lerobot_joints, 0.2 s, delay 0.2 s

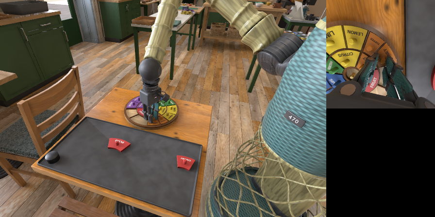R joints 144 49 12 127 -77 -47 113, 563 -354 789, 0 0 -100, 89 46 0, 22. Torso joints 527. Base. Camera 742 229 1299, -30 -74 -61, -93 36 3
{"j1.pos": 144.3, "j2.pos": 48.5, "j3.pos": 12.4, "j4.pos": 127.0, "j5.pos": -77.0, "j6.pos": -47.4, "j7.pos": 112.6, "grip.pos": 20, "t1.pos": 527.1, "forward.pos": 0.0, "left.pos": 0.0, "turn_left.pos": 0.0}

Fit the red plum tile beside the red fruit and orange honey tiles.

{"j1.pos": 146.8, "j2.pos": 48.1, "j3.pos": 13.5, "j4.pos": 126.2, "j5.pos": -73.2, "j6.pos": -49.8, "j7.pos": 112.7, "grip.pos": 20, "t1.pos": 527.9, "forward.pos": 0.0, "left.pos": 0.0, "turn_left.pos": 0.0}
